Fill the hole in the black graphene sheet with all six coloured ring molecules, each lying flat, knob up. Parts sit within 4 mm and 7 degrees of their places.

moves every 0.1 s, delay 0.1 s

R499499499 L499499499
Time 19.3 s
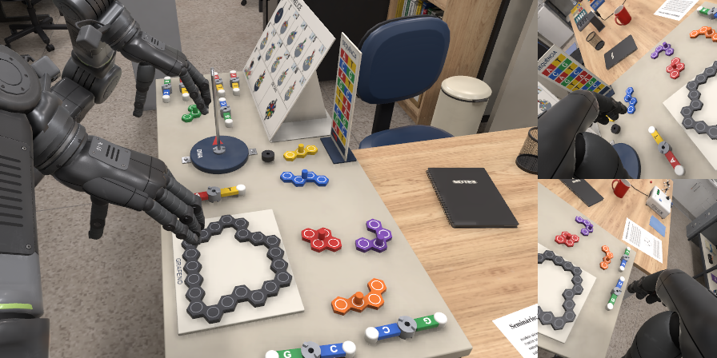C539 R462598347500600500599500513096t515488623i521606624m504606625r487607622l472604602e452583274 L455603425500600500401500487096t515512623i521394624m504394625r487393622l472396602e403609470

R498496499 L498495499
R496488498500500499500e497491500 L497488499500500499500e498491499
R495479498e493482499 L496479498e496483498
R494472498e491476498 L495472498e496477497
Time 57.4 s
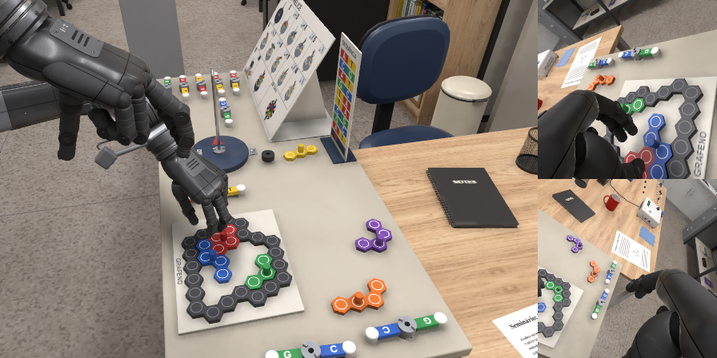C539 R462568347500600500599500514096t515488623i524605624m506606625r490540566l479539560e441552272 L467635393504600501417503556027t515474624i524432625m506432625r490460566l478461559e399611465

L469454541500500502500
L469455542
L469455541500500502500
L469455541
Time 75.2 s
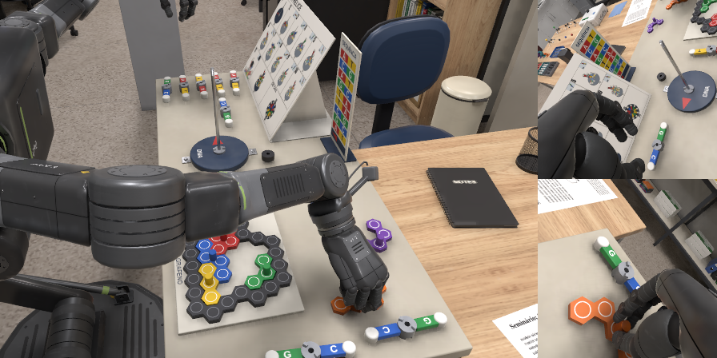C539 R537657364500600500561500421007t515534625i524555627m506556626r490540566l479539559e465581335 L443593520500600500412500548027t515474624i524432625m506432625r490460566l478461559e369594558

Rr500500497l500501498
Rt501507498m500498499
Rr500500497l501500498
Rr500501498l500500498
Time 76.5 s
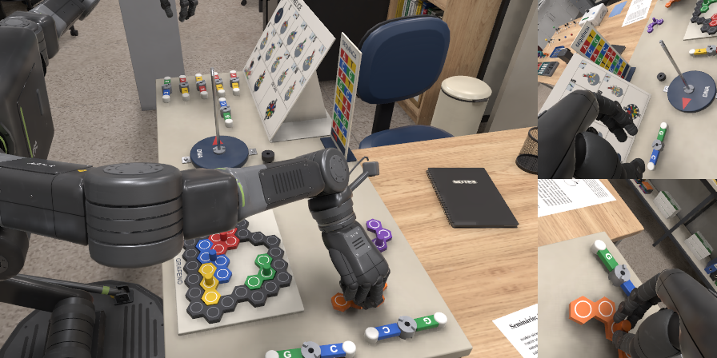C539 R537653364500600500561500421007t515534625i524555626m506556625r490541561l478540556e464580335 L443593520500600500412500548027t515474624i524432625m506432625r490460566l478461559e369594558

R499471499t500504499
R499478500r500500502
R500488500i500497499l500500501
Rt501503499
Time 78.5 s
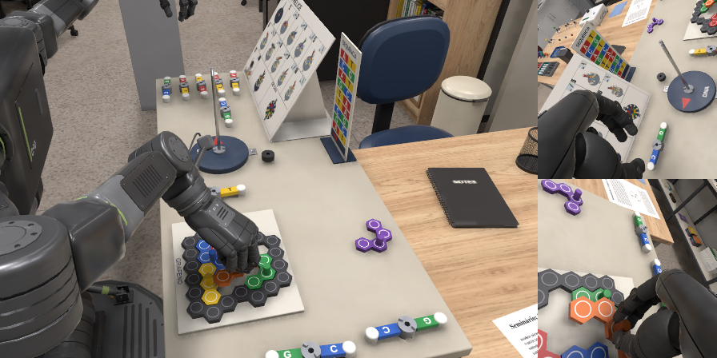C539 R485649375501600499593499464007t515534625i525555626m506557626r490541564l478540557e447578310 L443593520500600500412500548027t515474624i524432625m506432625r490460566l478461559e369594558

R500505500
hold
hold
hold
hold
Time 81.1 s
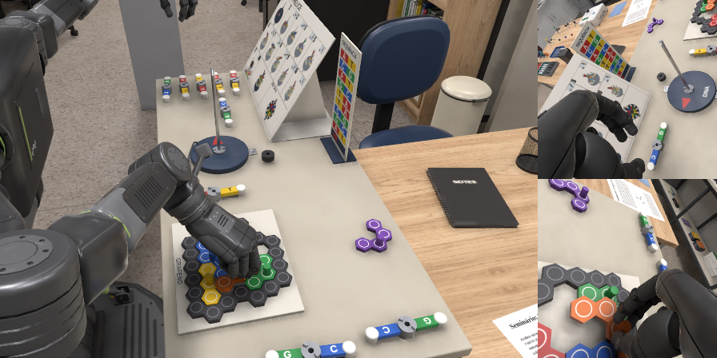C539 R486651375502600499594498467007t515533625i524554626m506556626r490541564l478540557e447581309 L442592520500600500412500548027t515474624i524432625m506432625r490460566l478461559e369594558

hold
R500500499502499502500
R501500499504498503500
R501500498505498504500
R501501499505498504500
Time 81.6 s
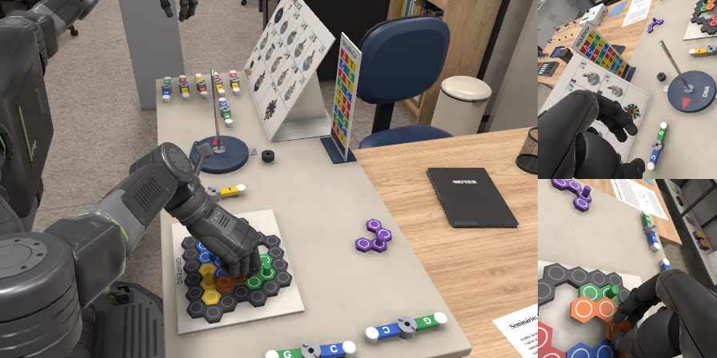C539 R486651375499600503595501469007t515533625i524555626m506556626r490541564l478540557e444582307 L443593520500600500412500548027t515474624i524432625m506432625r490460566l478461559e369594558

R500502499
R499503499
R499504499
R499505500
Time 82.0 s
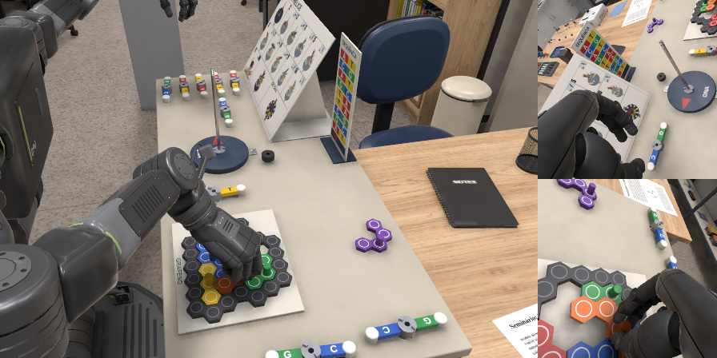C539 R486653375496600506595505470007t515533625i524555626m506556626r490541564l478540557e443583305 L442593520500600500412500548027t515474624i524432625m506432625r490460566l478461559e369594558

R500505500
R500504500
hold
R499500499
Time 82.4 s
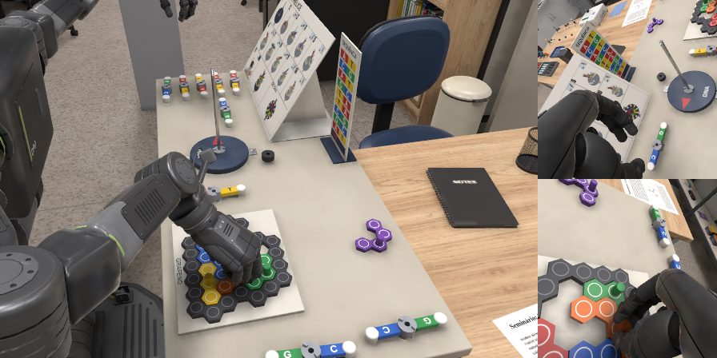C539 R486655375496600506595505470007t515533625i524555626m506557626r490541564l478540557e444583306 L442593520500600500412500548027t515474624i524432625m506432625r490460566l478461559e369594558

hold
hold
hold
R500500500t500502500i500499500
Rt499500500i500499500m500499500
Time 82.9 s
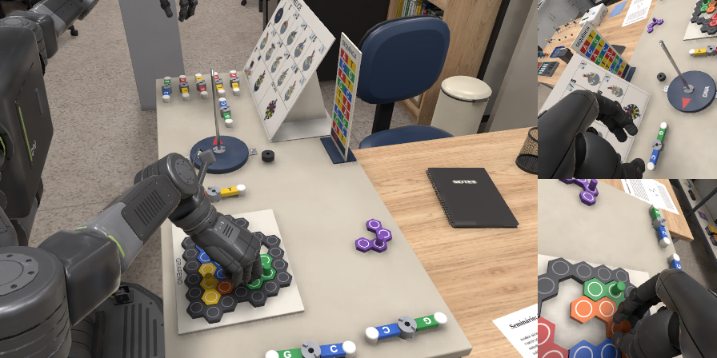C539 R486655375496600506595505470007t515533625i524555626m506557626r490541564l478540557e444583306 L442593520500600500412500548027t515474624i524432625m506432625r490460566l478461559e369594558

Rt500499500i500501500m500501500
Rt500498500i500502500m500502500
Rt500498500i500503500m500503500
Rt500497500i500503500m500504500
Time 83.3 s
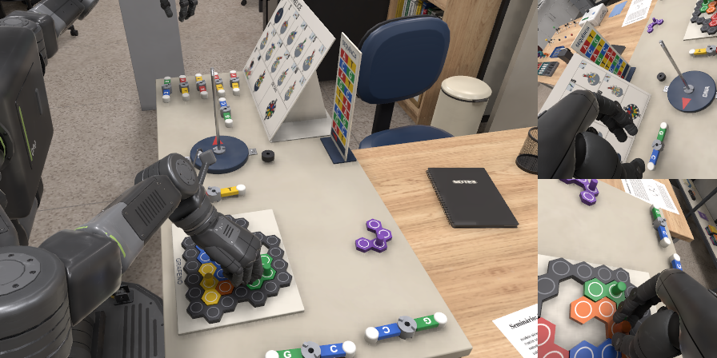C539 R486655375496600506595505470010t515532625i525556626m506558626r490541564l478540557e444583306 L442593520500600500412500548027t515474624i524432625m506432625r490460566l478461559e369594558

Rt500493500i500511500m500509500r500500501l500500501
Ri499511500m500509500
Rt500497500l500500501
R499495499r500499501l500500501
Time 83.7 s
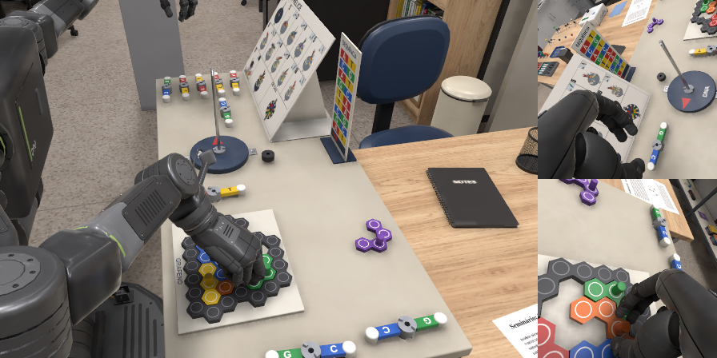C539 R486655375496600506595505470026t515525625i524566626m506567626r490541565l478540558e444583306 L442593520500600500412500548027t515474624i524432625m506432625r490460566l478461559e369594558

R499489499m500500499
R502479500
R507470502500498500500
R522471507499496499500l501499501e505485509
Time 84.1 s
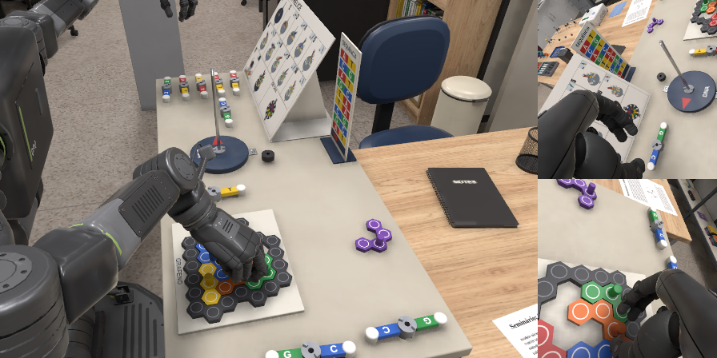C539 R486649375497600506595505470027t515526625i524568626m506568625r490540566l478540559e443581305 L442593520500600500412500548027t515474624i524432625m506432625r490460566l478461559e369594558

R540481513499495499500e516485519
R554492518499494499500e524487527
R560498520499493499500e527494530
R559501519499493498500e527499532
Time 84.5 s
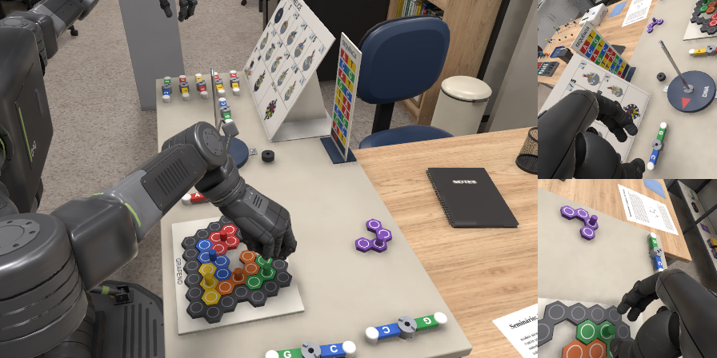C539 R500643380497600505597504476027t515526625i524568626m506568625r490540566l479539560e448577311 L442593520500600500412500548027t515474624i524432625m506432625r490460566l478461559e369594558

R559503519499494498500e527500534
R559503519499494498500
R559502519499493498500
R556502519499493498500
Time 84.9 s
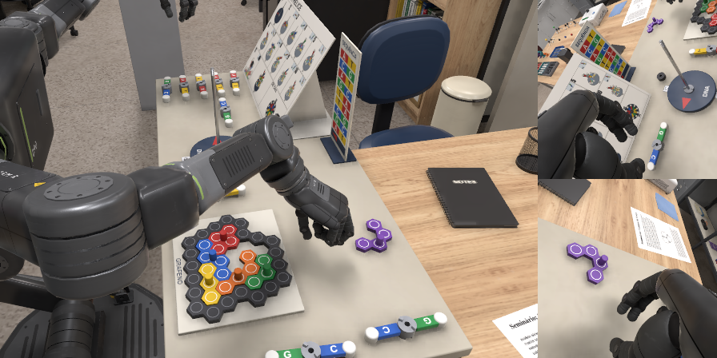C539 R525644388497600502599503485027t515526625i524568626m506568625r490540566l479539560e459576326 L443593520500600500412500548027t515474624i524432625m506432625r490460566l478461559e369594558

R553502517499494498500
R545502514499495498500
R534501510499496498500
R521501506
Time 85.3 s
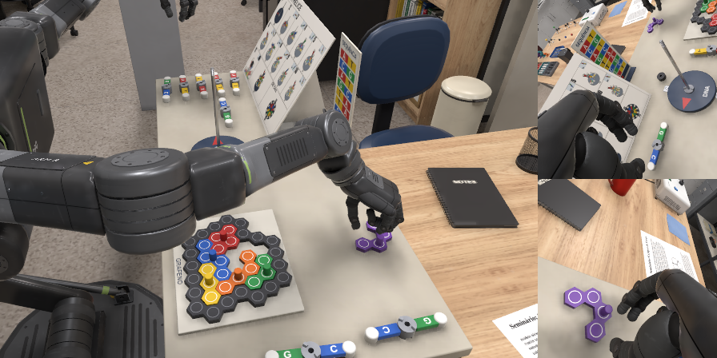C539 R547645396498600501600502494027t515526625i524568626m506568625r490540566l479539560e467580341 L443593520500600500412500548027t515474624i524432625m506432625r490460566l478461559e369594558

R509500502
hold
hold
hold
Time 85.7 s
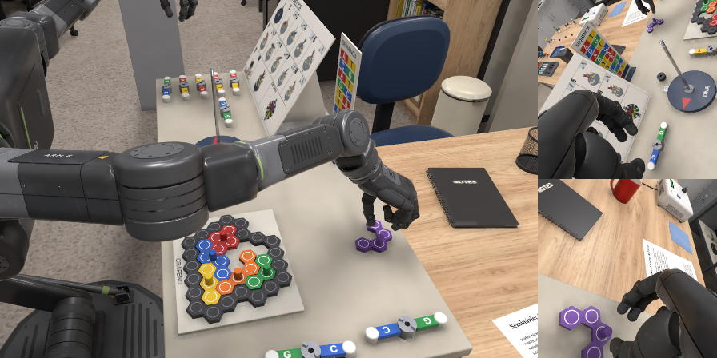C539 R552645397499600500600501496027t515526625i524568626m506568625r490540566l479539560e469582346 L443593520500600500412500548027t515474624i524432625m506432625r490460566l478461559e369594558

R500500499
hold
R500500499
hold
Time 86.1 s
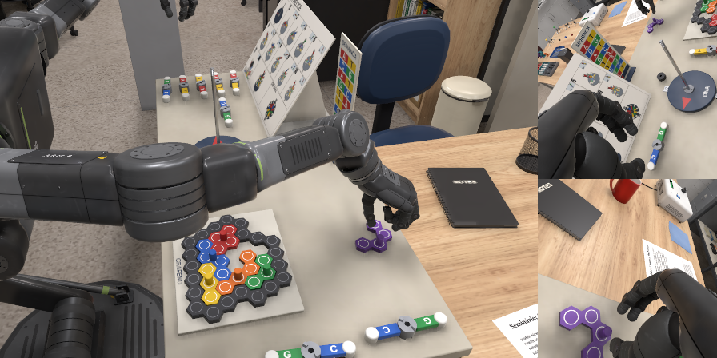C539 R552645397500600500600500496027t515526625i524568626m506568625r490540566l479539560e469583346 L443593520500600500412500548027t515474624i524432625m506432625r490460566l478461559e369594558

hold
R499500499
R499508499
R499517499
R499523499
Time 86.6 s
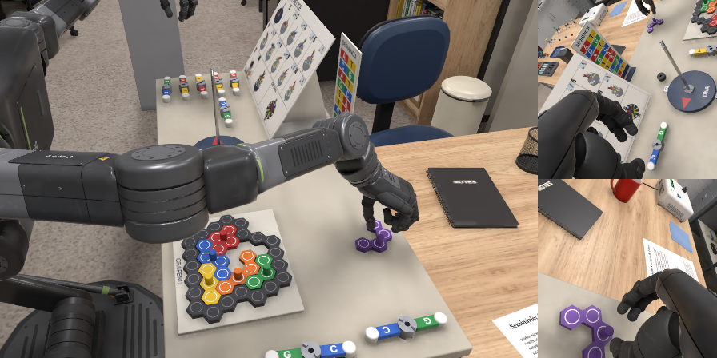C539 R552648397500600500600500496027t515526625i524568626m506568625r490540566l479539560e469583346 L442593520500600500412500548027t515474624i524432625m506432625r490460566l478461559e369594558

R500522500t500505499i500496499m500498500
R499516499t500507499i500493499m500496500
R499509499i500494500
R499504499t500504500i500496500m500496500
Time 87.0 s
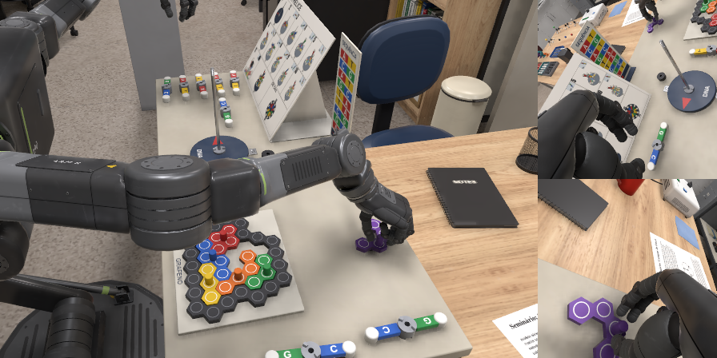C539 R552656397500600500600500496017t515531624i524563625m506564625r490540566l479539560e470588347 L443593520500600500412500548027t515474624i524432625m506432625r490460566l478461559e369594558

Rt500503500i500496500m500496500
Rt500503500i500495500m500496500
Rt500504500i500495500m500496500
Rt500504500i500495500m500496500
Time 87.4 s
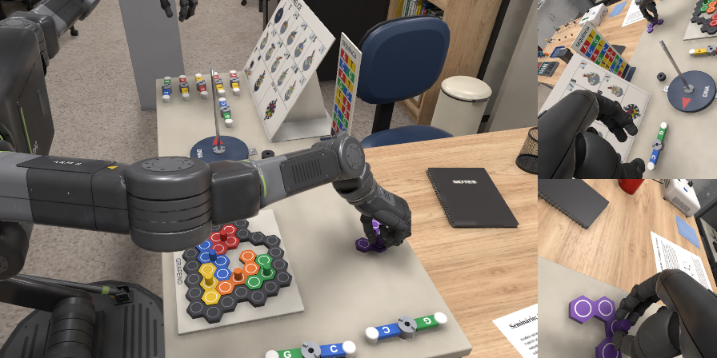C539 R552657398500600500600500496010t515534624i524558626m506560625r490540566l479539560e470588347 L443593520500600500412500548027t515474624i524432625m506432625r490460566l478461559e369594558

Rt500499500i500499500m500496500
Rm500495500
Rt501505499i499497499m500499500l500500499
Rt501508498i499496499r500501498l500500498
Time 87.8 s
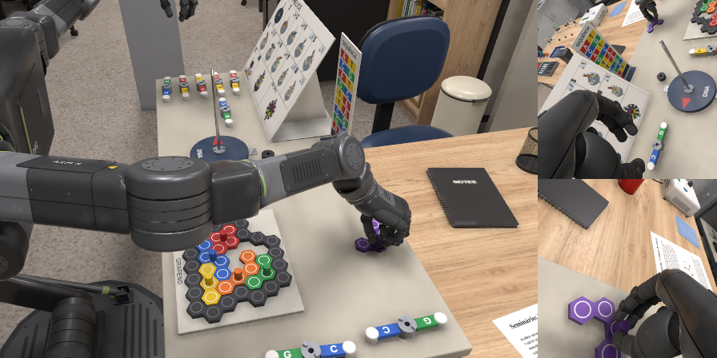C539 R552657398500600500600500496008t515533625i524557626m506556626r490540566l479539560e470588347 L443593520500600500412500548027t515474624i524432625m506432625r490460566l478461559e369594558

R499496499t500506499m500502499r500500497
R499490499t500504499i500497499m500500499l500501498
R499481499r500501498
R499472499t501503499r500501499
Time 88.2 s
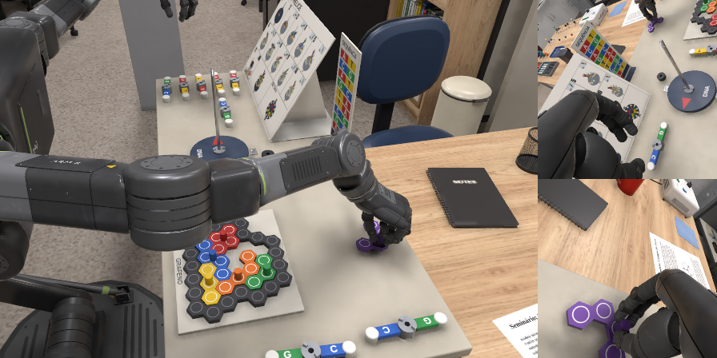C539 R552655397500600500600500495007t514535624i524557626m506558625r490540563l478539557e470587347 L443593520500600500412500548027t515474624i524432625m506432625r490460566l478461559e369594558

R499470499
R500474499i499498500r500500501
R499483499t501502500
Ri499498499
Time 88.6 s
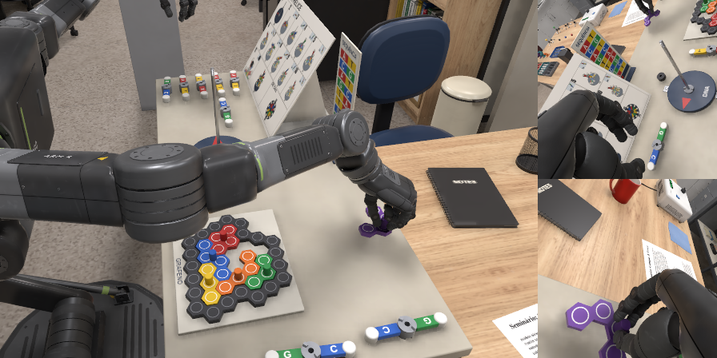C539 R552644397500600500600500495007t514535624i524557626m506558625r490541563l478540557e469583346 L442593520500600500412500548027t515474624i524432625m506432625r490460566l478461559e369594558

Rl501500501
hold
hold
R494498499500508500500e500494504
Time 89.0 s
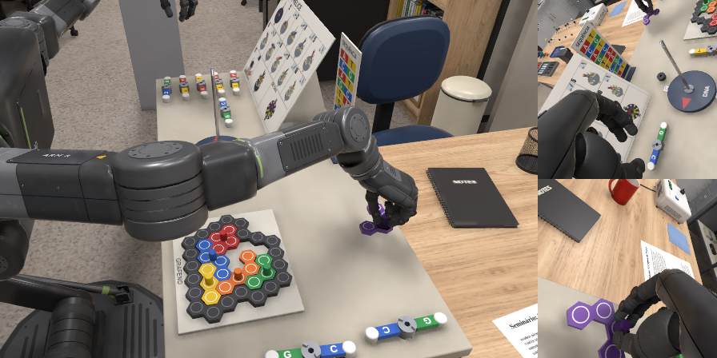C539 R552643397500600500600500496008t514534625i524557626m506558625r490541564l479540558e469582346 L443593520500600500412500548027t515474624i524432625m506432625r490460566l478461559e369594558

R489498499500516500500e500490507
R483497499499524500500
R480498498499529500500
R478497499498533500500
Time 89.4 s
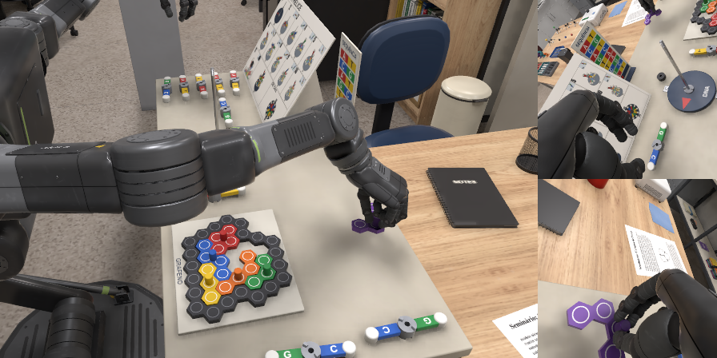C539 R547643397500600500596500471008t514534625i524557626m506558625r490541564l479540558e469579348 L443593520500600500412500548027t515474624i524432625m506432625r490460566l478461559e369594558

R478497498498534500500
R477497499498535500500
R477497498499535500500
R477497499499534500500
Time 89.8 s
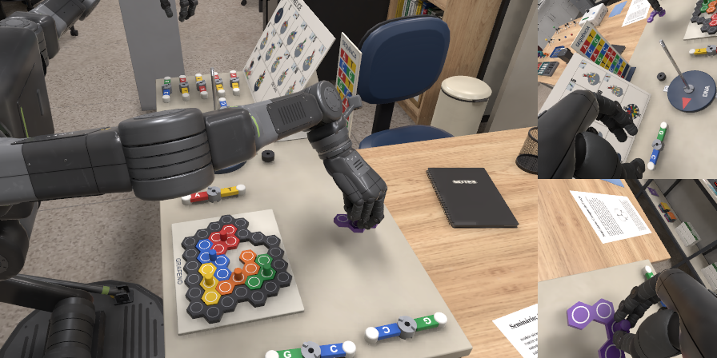C539 R539642397500600498572498430008t514534625i524557626m506558625r490541564l479540558e470576355 L443593520500600500412500548027t515474624i524432625m506432625r490460566l478461559e369594558

R477498498498534500500
R477498499498534500500
R477498499498534499500
R477497499499535499500
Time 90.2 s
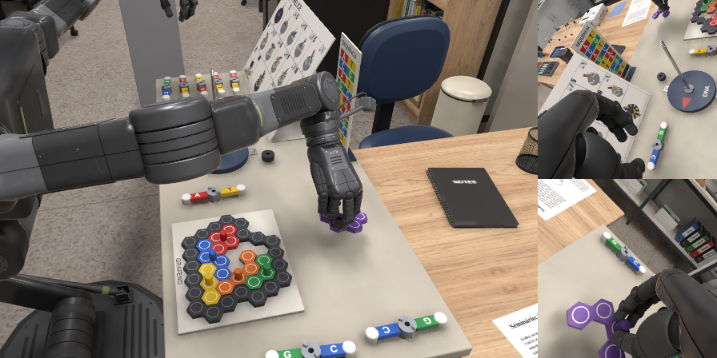C539 R529641396500600496526496403008t514534625i524557626m506558625r490541564l479540558e471578365 L443593520500600500412500548027t515474624i524432625m506432625r490460566l478461559e369594558

R476497498499534499500e501502517
R477498498499534500500e499500516
R477497498499534499500e500501512
R477498499499534499500e500501510
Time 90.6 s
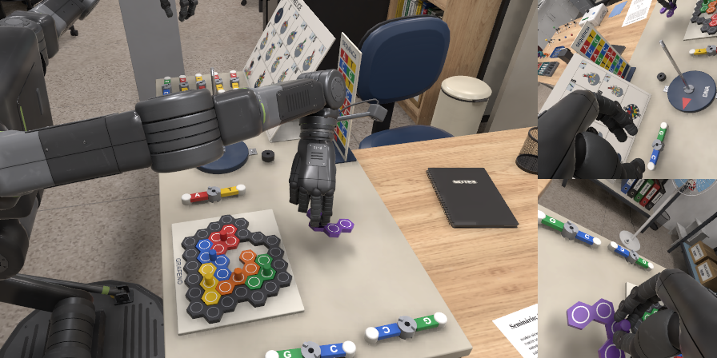C539 R521640396499600494484494402008t514534625i524557626m506558625r490541564l479540558e471578370 L443592520500600500412500548027t515474624i524432625m506432625r490460566l478461559e369594558

R477498498498534499500e499496509
R477497498498534498500e498491506
R477497498499534498500e498491499
R477497498499534498500e500496492
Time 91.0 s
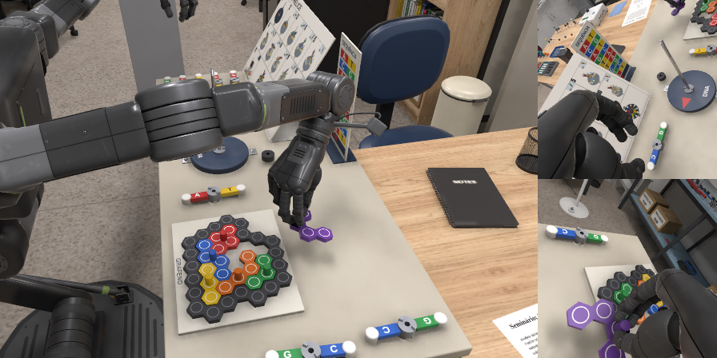C539 R510640396499600492435493424008t514534625i524557626m506558625r490541564l479540558e470575372 L443593520500600500412500548027t515474624i524432625m506432625r490460566l478461559e369594558

R477498498499535498500e501499486
R478497498499534498500e499497480
R478497498499534498500e497494476
R477499498499534497500e497497469
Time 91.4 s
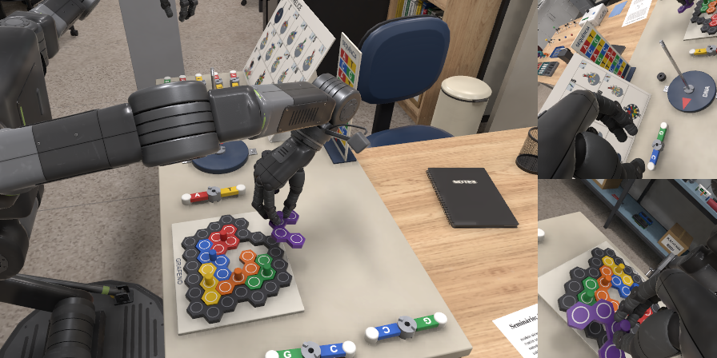C539 R503639395499600490410495458008t514534625i524557626m506558625r490541564l479540558e470574367 L443593520500600500412500548027t515474624i524432625m506432625r490460566l478461559e369594558

R477500498499534497500
R477501498499534497500
R478502498499534497500
R480507499499535497500
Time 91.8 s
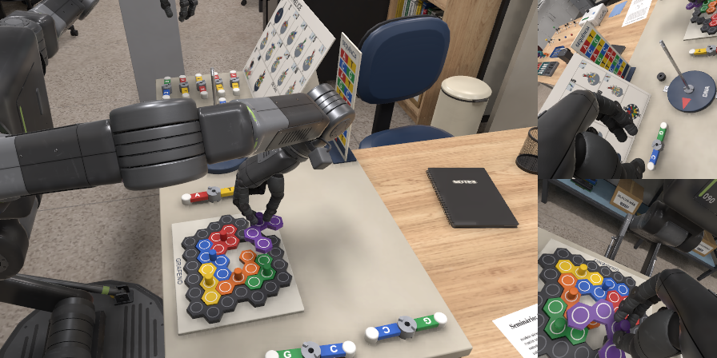C539 R492640395498599488400499510008t514534625i524557626m506558625r490541564l479540558e467572350 L443593520500600500412500548027t515474624i524432625m506432625r490460566l478461559e369594558

R483511499499533497500
R489517498500525497500e495512472
R495520498500515498500e498518480
R499520499500507499500e501518490
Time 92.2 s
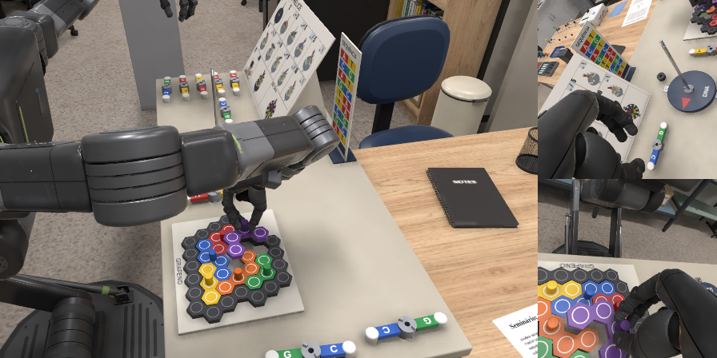C539 R488647394497599487410503544008t514534625i524557626m506558625r490541564l479540558e465575339 L442593520500600500412500548027t515474624i524432625m506432625r490460566l478461559e369594558

R500515500e502511498
R499508499e501506499
R499502499
hold
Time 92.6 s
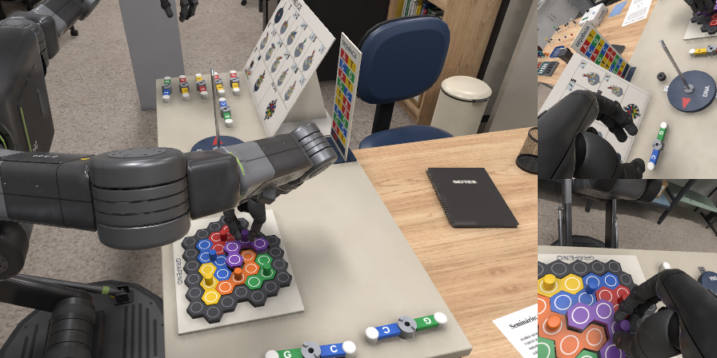C539 R488651395497599487411503546008t514534625i524557626m506558625r490541564l479540558e465578338 L443593520500600500412500548027t515474624i524432625m506432625r490460566l478461559e369594558

hold
hold
R500501500500499498500
R499502500500499497500
R499503500
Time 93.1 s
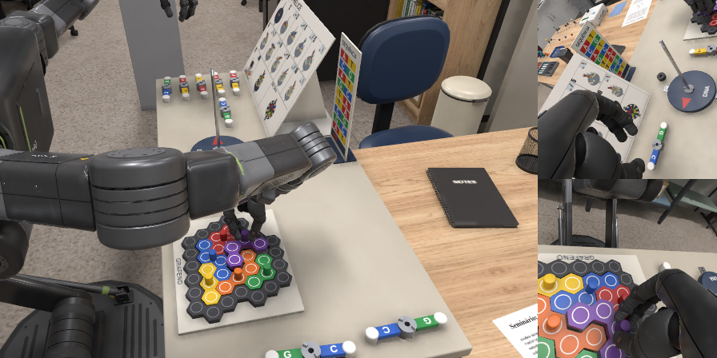C539 R488651395498599487411504546008t514534625i524557626m506558625r490541564l479540558e466578339 L443593520500600500412500548027t515474624i524432625m506432625r490460566l478461559e369594558

R499503499500500499500
R499504499
R499504499
R500504499
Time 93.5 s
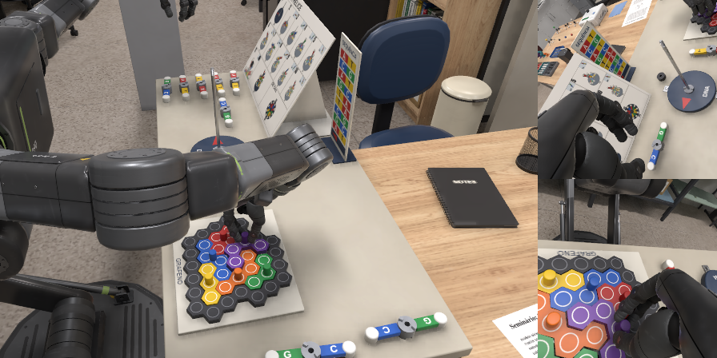C539 R488653395500599487411506545008t514534625i524557626m506558625r490541564l479540558e466578338 L443593520500600500412500548027t515474624i524432625m506432625r490460566l478461559e369594558

R500504499
hold
hold
hold
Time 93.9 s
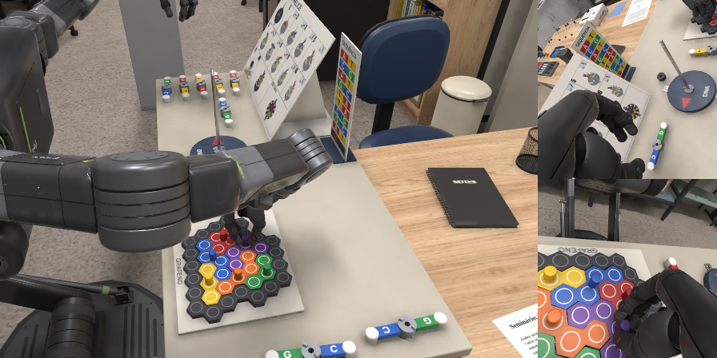C539 R488655395500599487411506545008t514534625i524557626m506558625r490541564l479540558e466579339 L443593520500600500412500548027t515474624i524432625m506432625r490460566l478461559e369594558

R499500499m500500501
Rt500501500i500499500m500500501
Rt500499500i500501500m500501500
Rt500498500i500502500m500501499
Rt500498500i500503500m500502499
Rt500497500i500503500m500503500
Rt500495500i500507500m500506500r500500501
Rt501493500i500508500m500508501l500500501
Rr500500502
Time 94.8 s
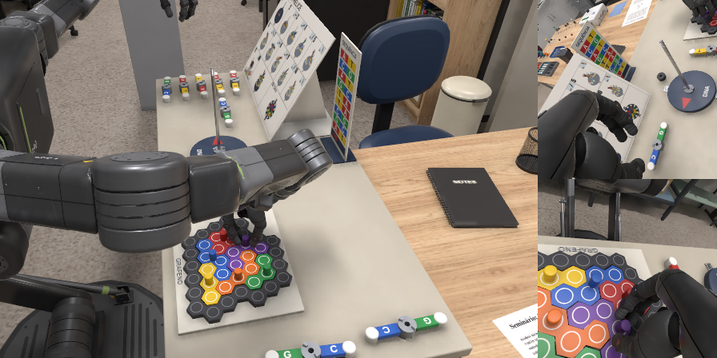C539 R488655395500599487411506545018t514529625i524563626m506563625r490541564l479540558e466579339 L443593520500600500412500548027t515474624i524432625m506432625r490460566l478461559e369594558

R499494499t501497499m500503500l500499501
R499486499
R498473496
R495462493e492479492
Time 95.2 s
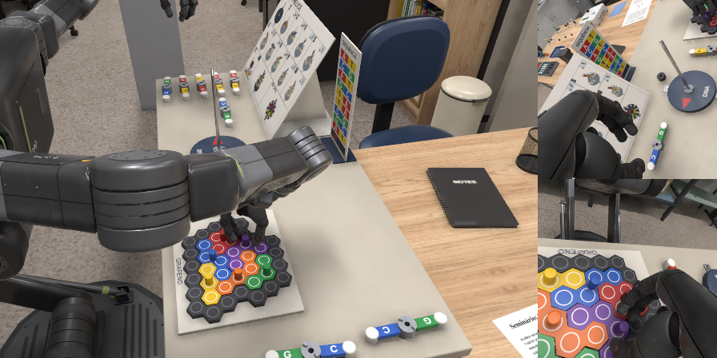C539 R488653395500599487411506545027t515526624i524567626m506568625r490541566l479539559e465578338 L443593520500600500412500548027t515474624i524432625m506432625r490460566l478461559e369594558

R489453483
R482449472
R477450464
R475452461
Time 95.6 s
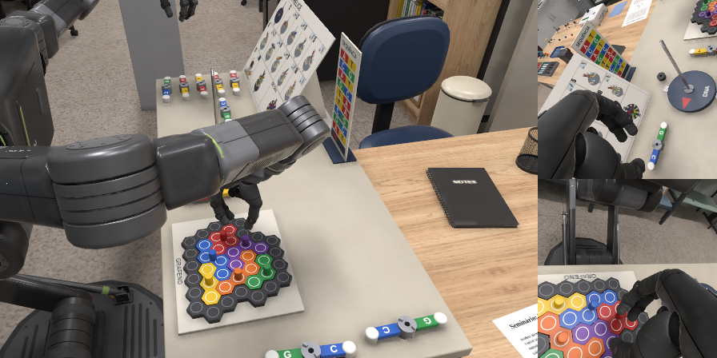C539 R484635389501599487411506545027t515525624i524567626m506568625r490541566l479539559e459569331 L443593520500600500412500548027t515474624i524432625m506432625r490460566l478461559e369594558

R478461466
R483471474
R490482485
R496492494
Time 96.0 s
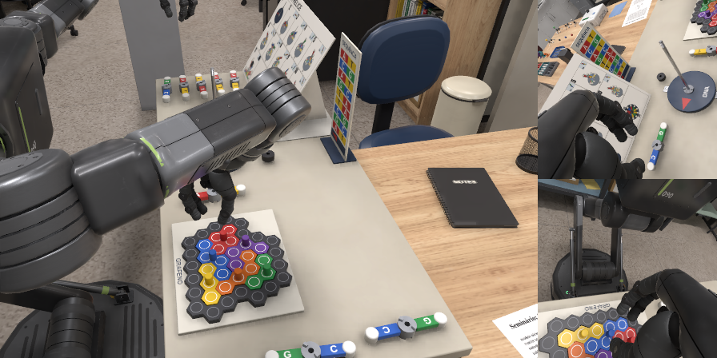C539 R476619375501599488411506545027t515525624i524567626m506568625r490541566l479539559e449565317 L442592520500600500412500548027t515474624i524432625m506432625r490460566l478461559e369594558

hold
hold
hold
hold
